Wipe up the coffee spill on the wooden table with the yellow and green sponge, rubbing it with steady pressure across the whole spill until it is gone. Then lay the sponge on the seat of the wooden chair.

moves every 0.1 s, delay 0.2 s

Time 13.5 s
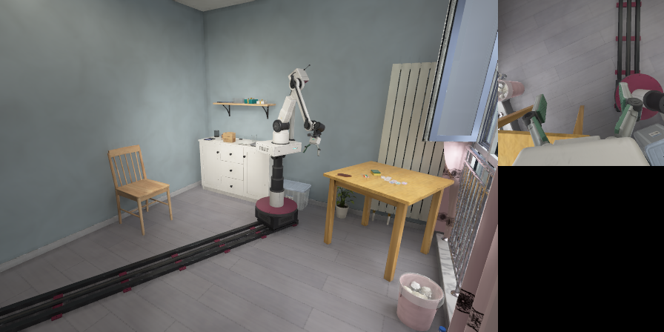C516 R631630780469591472431499573126e609485862

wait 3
Re498502503
R500499500e496503506
Re495505508
Re494506510
Re493508511
Re492509512
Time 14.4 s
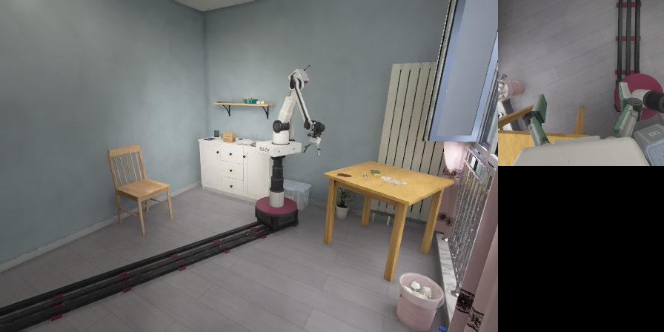C516 R631630780469591472431499573126e607486864

Re491510513
Re490512514
Re489514516
Re488515517
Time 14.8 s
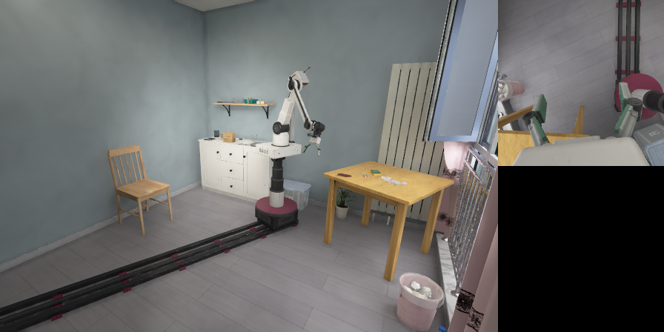C516 R631630780469591472431499573126e604489868

Re488516518
Re488517518
Re488519518
Re487520519
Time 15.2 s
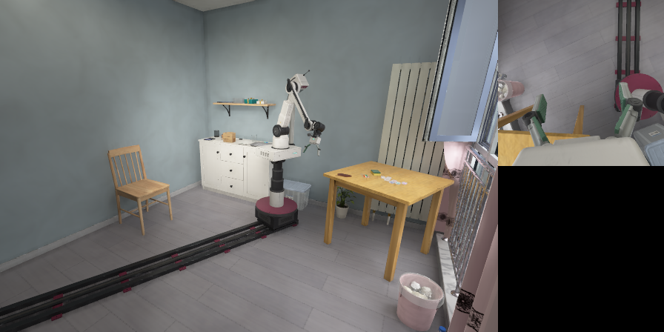C516 R631630780469591472431499573126e601495874

Re487521519
Re488521518
Re488522517
Re488522517
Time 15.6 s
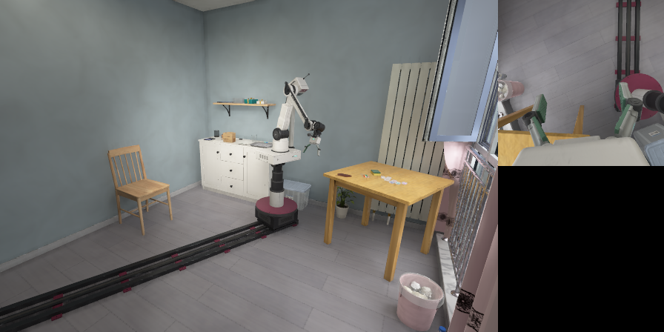C516 R631630780469591472431499573126e597501880

Re489523516
Re489523516
Re490524515
Re490524515
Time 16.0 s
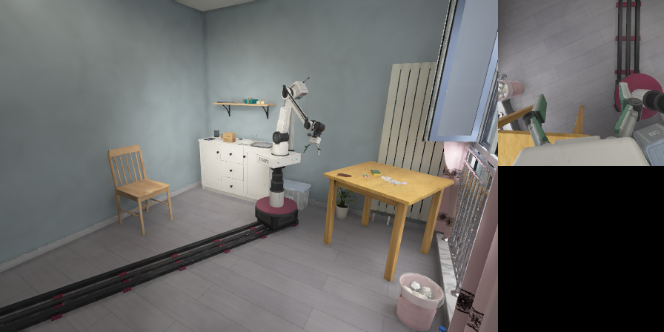C516 R631630780469591472431499573126e593509886

Re490524514
Re491524514
Re491525513
Re491526513
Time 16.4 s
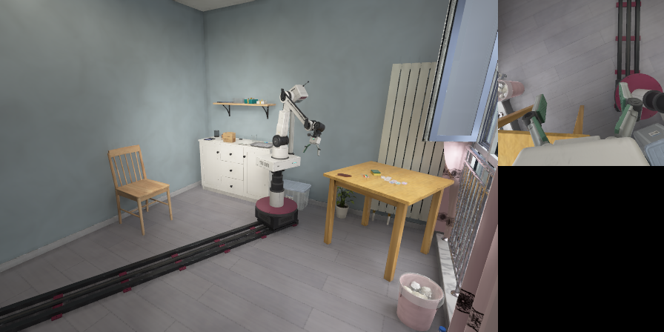C516 R631630780469591472431499573126e590517891

Re491526513
Re492526512
Re493526511
Re493525510
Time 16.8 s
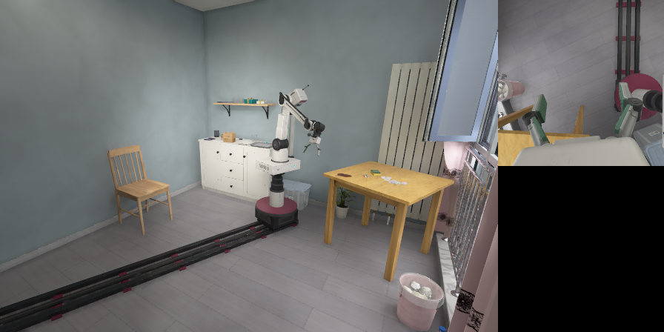C516 R631630780469591472431499573126e587525895

R500501500e495521508
Re496518506
Re497515505
Re497513504
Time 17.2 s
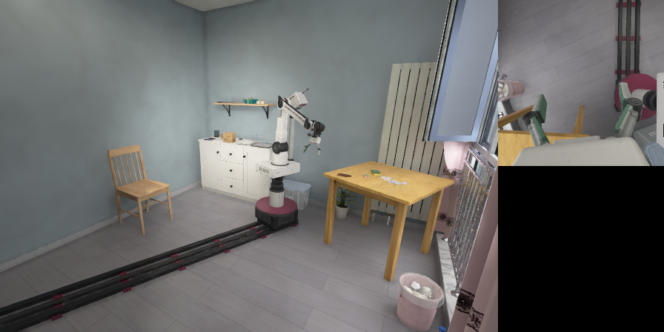C516 R631630780469591472431499573126e585533898

hold
Re498508502
R500501500
hold
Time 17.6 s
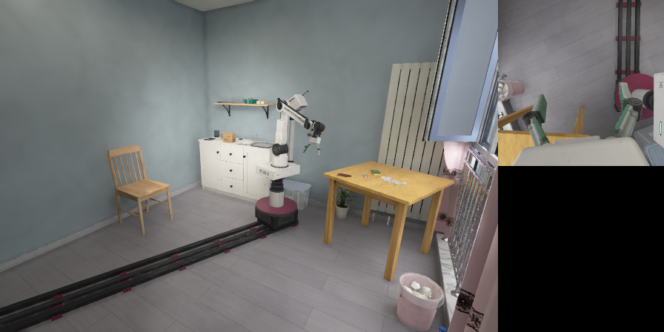C516 R631630780469591472431499573126e584536899

hold
hold
R512503503501502497500
R526507506502504494500
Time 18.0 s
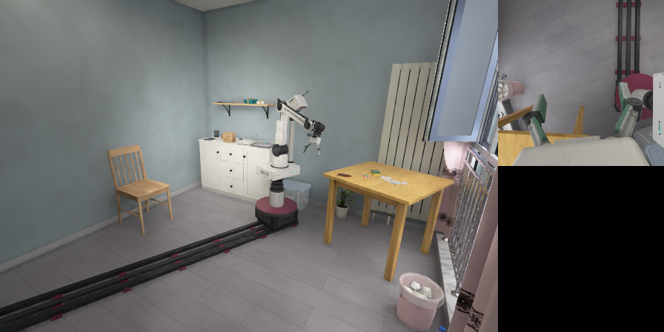C516 R631630780469591472431499573126e584537899

R544511510503507491500
R556513514504509488500
R564515516504510486500
R568515517505510485500
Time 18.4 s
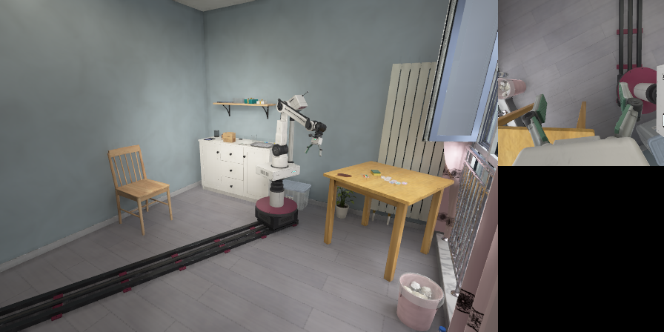C516 R641633782474593475435502576126e587537896

R570516517505511485500
R571516517505511484500
R571516517505511484500
R570516518505511484500
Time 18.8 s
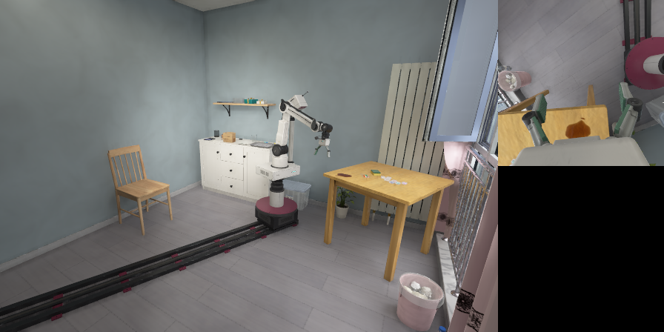C516 R663638788486597482446508584126e594539889

R570516517505511484500
R570515517505511484500
R571515517505511483500
R571515517505511483500
